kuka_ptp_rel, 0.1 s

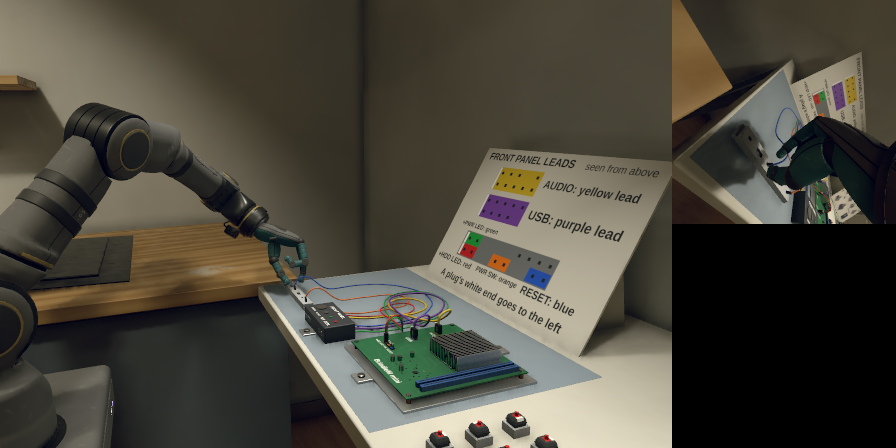R joints -28 37 25 83 -70 72 77, 500 260 812, 6 -42 -90, 99 -10 12, 6, tips 13 26 104, 13 53 106, 6 36 62. Torso joints 372. Base. Camera 256 -660 1108, 33 92 -20, 94 -34 -2

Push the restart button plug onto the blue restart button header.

PTP_REL {A1 0.08, A2 -0.06, A3 -0.08, A4 0.42, A5 -0.10, A6 -0.26, A7 0.29}
GRIP(6.2)
